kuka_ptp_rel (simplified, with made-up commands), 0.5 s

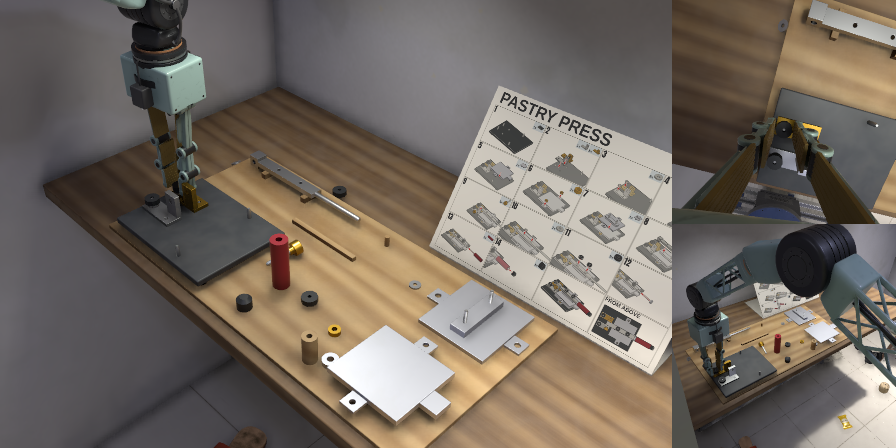R joints -10 61 67 0 52 3, 1005 177 69, 0 0 -100, 13 -99 0, 31. Torso joints 153. Base. Camera 382 -864 844, 56 57 -60, 71 -70 0

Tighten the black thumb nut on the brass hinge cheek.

PTP_REL {A1 0.02, A2 -0.05, A3 0.12, A4 0.12, A5 -0.12, A6 -36.42}
GRIP(33.9)
